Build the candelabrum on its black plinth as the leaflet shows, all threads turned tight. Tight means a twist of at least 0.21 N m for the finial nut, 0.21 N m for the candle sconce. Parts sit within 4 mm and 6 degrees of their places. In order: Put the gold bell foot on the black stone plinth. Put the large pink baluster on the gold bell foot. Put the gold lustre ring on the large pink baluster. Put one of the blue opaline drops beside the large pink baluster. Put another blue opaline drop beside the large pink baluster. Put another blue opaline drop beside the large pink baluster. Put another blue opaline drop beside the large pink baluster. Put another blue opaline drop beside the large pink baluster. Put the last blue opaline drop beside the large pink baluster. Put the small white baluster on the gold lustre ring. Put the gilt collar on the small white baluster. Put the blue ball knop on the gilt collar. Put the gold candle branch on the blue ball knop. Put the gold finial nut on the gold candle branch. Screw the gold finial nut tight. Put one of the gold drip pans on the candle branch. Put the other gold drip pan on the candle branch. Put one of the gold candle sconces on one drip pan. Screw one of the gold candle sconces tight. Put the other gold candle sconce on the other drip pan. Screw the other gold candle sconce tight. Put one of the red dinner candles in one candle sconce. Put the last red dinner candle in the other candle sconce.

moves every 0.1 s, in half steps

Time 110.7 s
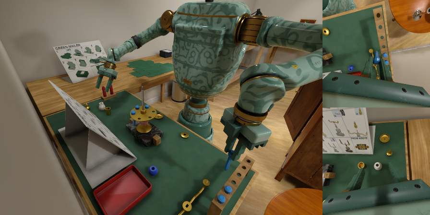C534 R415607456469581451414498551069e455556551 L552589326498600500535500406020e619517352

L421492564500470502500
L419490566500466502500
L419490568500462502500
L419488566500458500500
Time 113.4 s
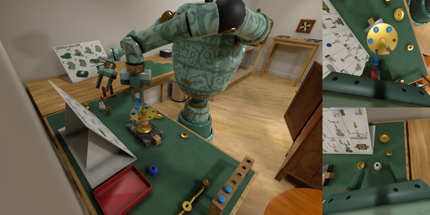C534 R415607456469581451414498551069e455556551 L478584387499600500600501499020e545505371

L504520500
L502518500
L502516502
L500510502
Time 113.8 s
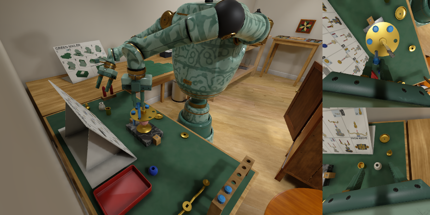C534 R415607456469581451414498551069e455556551 L478589387499600500600501499020e545508371

L500502500
hold
hold
L502516500
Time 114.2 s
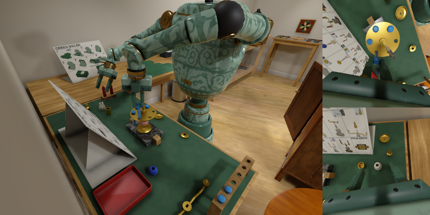C534 R415607456469581451414498551069e455556551 L478590387498600500600502499020e545508371

L502536500
L500550502
L500554502
L500546500
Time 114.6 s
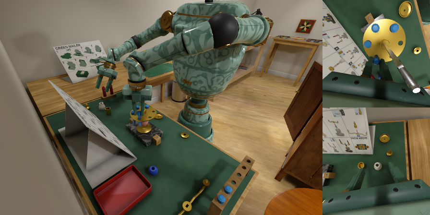C534 R415607456469581451414498551069e455556551 L478601387499600500600501499020e543515371

L502532500
L502518500
L502508502500500500518
hold
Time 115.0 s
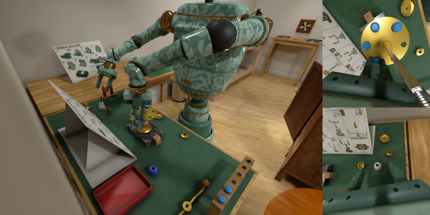C534 R415607456469581451414498551069e455556551 L478605387499600500600501499036e543518372

L500500500
hold
hold
hold
L502474500
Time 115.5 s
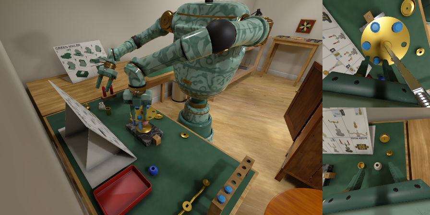C534 R415607456469581451414498551069e455556551 L478604387499600500600501499038e543518372

L504454498500502500500
L515458487500506500500
L529474473500512500500
L544488458500522500500e542488466
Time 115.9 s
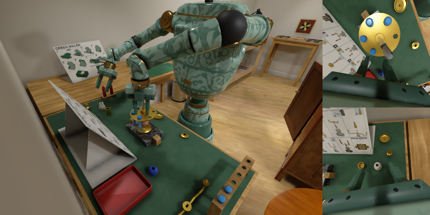C534 R415607456469581451414498551069e455556551 L483596382498600500600502491038e547513368

L557498443500530500500e556490459
L567502437500532500500e566500455
L569504435500532498500e570508457
L567504435500534498500e568508463
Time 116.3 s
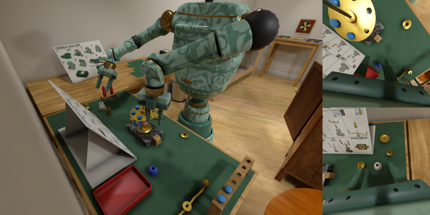C534 R415607455469581451414498551069e455556551 L497597368499600500594501467038e562512358

L567502437500534500500
L567500435500532500500
L569502435500532498500
L567502435500532498500
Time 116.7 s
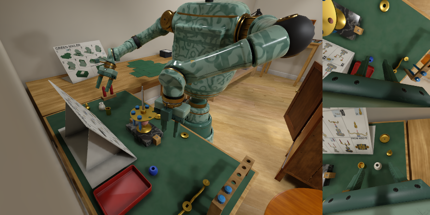C534 R415607456469581451414498551069e455556551 L512598353499600500583501444038e578514352

L567502435500534500500
L567502437500534500500
L569504435500532500500
L567502435498532500500
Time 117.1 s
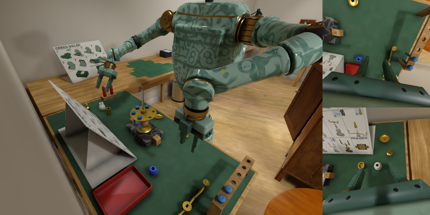C534 R415607455469581451414498551069e455556551 L527598338498600500566502425038e594517349

L567502435498534498500
L567502435500534498500e548504502
L567502435500532500500
L567502435500532500500
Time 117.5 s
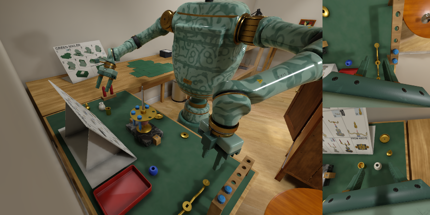C534 R415607455469581451414498551069e455556551 L542599324499600500544501410038e605519349

L565502437500532500500
L555502445498528500500
L544500458498522500500
L525500475498514500500
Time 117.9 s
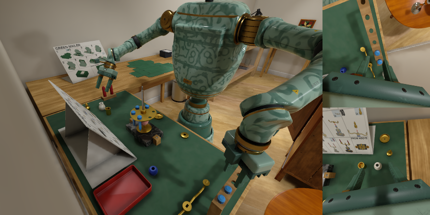C534 R415607455469581451414498551069e455556551 L554599313499600500526501403038e612522350

L510500490
hold
L502498500
hold
hold
